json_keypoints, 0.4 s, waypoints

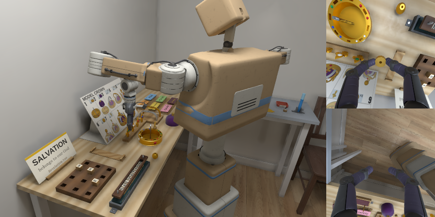R 243 -505 170, 0 0 -100, -77 63 0, 36, tips 0 -26 146, 0 26 147. L 355 262 141, 0 0 -100, -79 62 0, 19, tips 0 18 145, 0 -17 146. Base. Camera -549 753 725, 72 -56 -42, -60 -80 4
{"right": {"points": [243.6, -505.1, 290.0, 264.8, -523.1, 170.0, 221.6, -487.8, 170.0], "thumb": [0.0, -26.4, 146.1], "index": [0.0, 26.0, 146.8]}, "left": {"points": [355.6, 262.3, 261.0, 340.1, 274.4, 141.1, 370.5, 250.5, 141.0], "thumb": [0.0, 17.8, 145.0], "index": [0.0, -17.4, 145.6]}, "base": [0.0, 0.0, 0.000]}

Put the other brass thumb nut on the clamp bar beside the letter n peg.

{"right": {"points": [243.5, -504.6, 290.2, 264.7, -522.7, 170.2, 221.5, -487.4, 170.2], "thumb": [0.0, -25.7, 146.1], "index": [0.0, 26.1, 146.8]}, "left": {"points": [355.5, 262.8, 261.1, 345.8, 270.3, 141.1, 364.6, 255.5, 141.1], "thumb": [0.0, -1.0, 136.6], "index": [0.0, 10.6, 131.8]}, "base": [0.0, -8.2, 0.041]}
